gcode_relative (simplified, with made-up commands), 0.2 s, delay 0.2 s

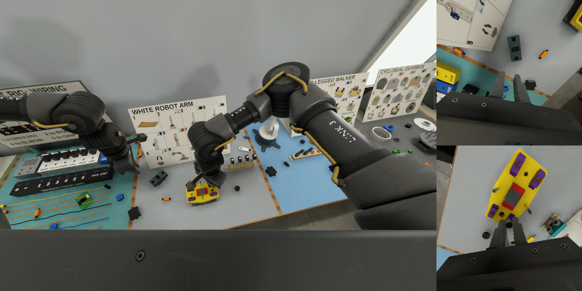R 344 28 882, 0 -1 -100, 55 83 -1, 16. L 378 326 947, 0 0 -100, -89 -46 0, 19. Base. Head 0 55. Camera 123 1 1474, 57 0 -82, 0 -100 0

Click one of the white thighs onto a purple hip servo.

T1 G91 G1 X0.0 Y-0.1 Z0.0 A0.3 B0.0 C0.0 S25.8
